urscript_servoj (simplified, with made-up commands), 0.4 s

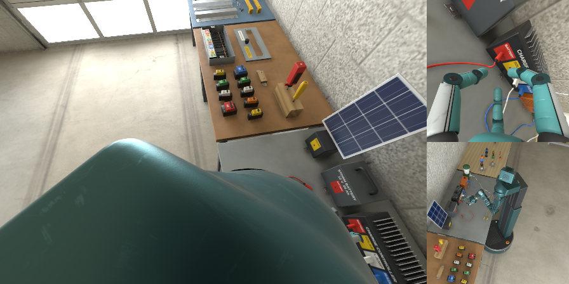R joints 71 1 122 46 -107 35, 331 -330 83, 59 -54 -60, -36 -84 41, 43, tips 0 -30 153, 26 15 153, -26 15 153. Torso joints 646. Base. Head 41 64. Camera 76 41 720, 33 29 -90, 66 -75 0
servoj([1.2461, 0.0104, 2.1234, 0.8068, -1.8754, 0.6030])
rq_move(181)
set_thumb([0.000, -0.030, 0.153])
set_index([0.026, 0.015, 0.153])
set_middle([-0.026, 0.015, 0.153])
set_torso([0.646])
set_base([0.000, 0.000, 0.0000])
set_head([0.7227, 1.1204])

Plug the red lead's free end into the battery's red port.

servoj([1.1395, -0.0420, 2.2050, 0.7235, -1.7976, 0.7328])
rq_move(200)
set_thumb([0.000, -0.026, 0.152])
set_index([0.020, 0.012, 0.151])
set_middle([-0.020, 0.012, 0.151])
set_base([0.000, 0.000, -0.0003])
